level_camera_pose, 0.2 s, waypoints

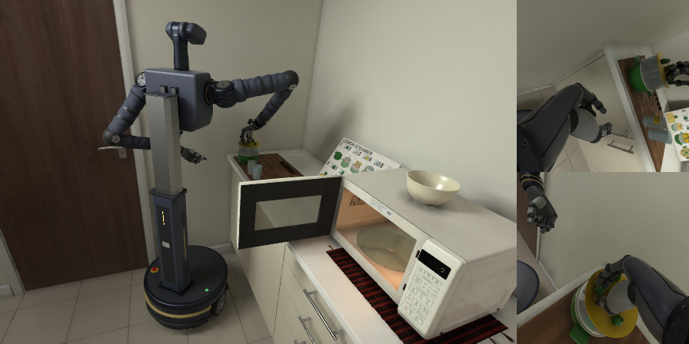R -47 551 1649, -10 99 -1, -74 -7 67, 15, tips 15 31 124, 24 61 125, 7 61 125, -10 43 56, -22 42 51. L -300 640 1564, 91 18 -37, -22 -53 -82, 10, tips 15 -30 124, 15 -64 125, 6 -44 74, -10 -40 66, -22 -39 59. Base. Camera 701, 3 41 91, 100 -6 0
R488638662490599499426493567015t500500500i500500500m500500500r500500500l500500500 L425660641591518463478447418010t500500500i500500500m500500500r500500500l500500500 B500500500

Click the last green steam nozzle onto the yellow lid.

R488636662495600499426497567017t500499500i500502500m500503500r500498504l500500503 L425660641591518463478447418009t500501501m500500501r500500499l500501500
